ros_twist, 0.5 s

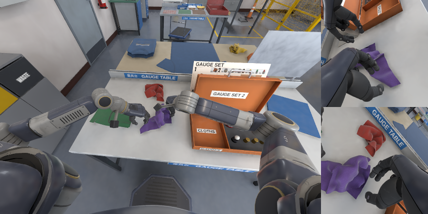R 472 -17 101, 0 0 -100, 96 28 0, 32, tips 15 23 124, 24 70 126, 6 70 125, -10 41 66, -21 39 60. L 401 140 83, 0 0 -100, -35 94 0, 31, tips 15 -24 124, 23 -70 125, 6 -70 125, -10 -40 66, -21 -39 60. Base. Head 5 52. Camera 108 7 606, 61 5 -79, 9 -100 0

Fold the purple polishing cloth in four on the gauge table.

right_twist: {linear: {x: -0.034, y: -0.027, z: -0.015}, angular: {x: -0.01, y: 0.01, z: -0.21}}
right_gripper: {position: 0.032}
right_thumb: {thumb_x: 0.000, thumb_y: 0.000, thumb_z: 0.000}
right_index: {index_x: 0.000, index_y: 0.000, index_z: 0.000}
right_middle: {middle_x: 0.000, middle_y: 0.000, middle_z: 0.000}
right_ring: {ring_x: 0.000, ring_y: 0.000, ring_z: 0.000}
right_little: {little_x: 0.000, little_y: 0.000, little_z: 0.000}
left_twist: {linear: {x: 0.000, y: 0.000, z: 0.000}, angular: {x: 0.00, y: 0.00, z: 0.00}}
left_gripper: {position: 0.031}
left_thumb: {thumb_x: 0.000, thumb_y: 0.000, thumb_z: 0.000}
left_index: {index_x: 0.000, index_y: 0.000, index_z: 0.000}
left_middle: {middle_x: 0.000, middle_y: 0.000, middle_z: 0.000}
left_ring: {ring_x: 0.000, ring_y: 0.000, ring_z: 0.000}
left_little: {little_x: 0.000, little_y: 0.000, little_z: 0.000}
cmd_vel: {linear: {x: 0.000, y: 0.000}, angular: {z: 0.000}}
head: {pan: 0.00, tilt: 0.00}
